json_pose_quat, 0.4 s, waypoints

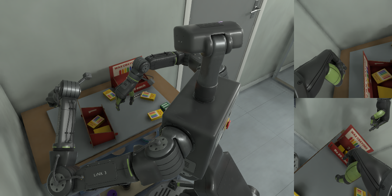R 415 -74 115, 5 4 -100, 34 94 6, 38, tips 15 10 124, 15 84 125, 6 43 74, -10 40 66, -21 39 60. L 558 150 227, 13 -13 -98, -99 5 -14, 0, tips 21 -44 80, 17 -47 124, 6 -44 74, -10 -40 66, -22 -38 60. Base. Camera -108 555 902, 39 -63 -67, -85 -53 0
{"right": {"position": [0.415, -0.074, 0.115], "rotation": [0.019, 0.171, 0.985, 0.026], "gripper": 0.038, "thumb": [0.015, 0.010, 0.124], "index": [0.015, 0.084, 0.125], "middle": [0.006, 0.043, 0.074], "ring": [-0.010, 0.040, 0.066], "little": [-0.021, 0.039, 0.060]}, "left": {"position": [0.558, 0.150, 0.227], "rotation": [0.004, -0.682, 0.725, -0.091], "gripper": 0.000, "thumb": [0.021, -0.044, 0.080], "index": [0.017, -0.047, 0.124], "middle": [0.006, -0.044, 0.074], "ring": [-0.010, -0.040, 0.066], "little": [-0.022, -0.038, 0.060]}, "base": [0.000, 0.000, 0.000]}

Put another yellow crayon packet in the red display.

{"right": {"position": [0.359, -0.126, 0.114], "rotation": [0.028, -0.105, 0.994, 0.027], "thumb": [0.016, 0.011, 0.124]}, "left": {"index": [0.017, -0.048, 0.125], "ring": [-0.010, -0.040, 0.067]}}
